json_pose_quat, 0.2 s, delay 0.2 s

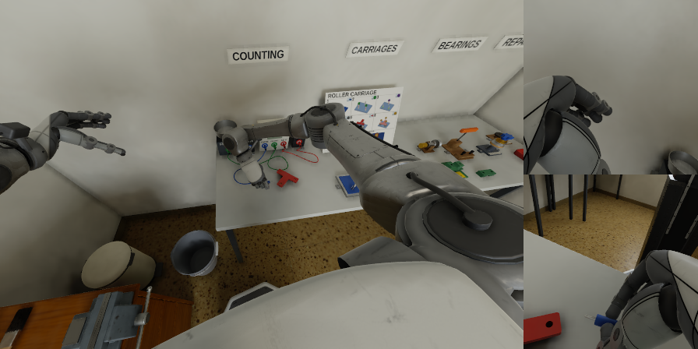R 537 -214 59, 0 -40 -91, -100 8 -3, 0, tips 18 39 121, 19 61 123, 7 49 67, -11 47 60. L 617 199 388, 36 -69 -63, -93 -27 -24, 104, tips 9 10 133, 25 -112 135, 7 -113 135, -11 -113 131. Base. Camera 127 -27 676, 58 -23 -78, -37 -93 0
{"right": {"position": [0.537, -0.214, 0.059], "rotation": [0.141, 0.660, -0.723, 0.152], "gripper": 0.000, "thumb": [0.018, 0.039, 0.121], "index": [0.019, 0.061, 0.123], "middle": [0.007, 0.049, 0.067], "ring": [-0.011, 0.047, 0.060]}, "left": {"position": [0.617, 0.199, 0.388], "rotation": [0.163, 0.689, -0.582, 0.399], "gripper": 0.104, "thumb": [0.009, 0.010, 0.133], "index": [0.025, -0.112, 0.135], "middle": [0.007, -0.113, 0.135], "ring": [-0.011, -0.113, 0.131]}, "base": [0.000, 0.000, 0.000]}

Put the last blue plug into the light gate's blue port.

{"right": {"position": [0.585, -0.213, 0.064], "rotation": [0.102, 0.765, -0.610, 0.181], "thumb": [0.018, 0.051, 0.117], "index": [0.021, 0.049, 0.117], "middle": [0.007, 0.048, 0.068]}, "left": {"rotation": [0.163, 0.689, -0.583, 0.400]}}
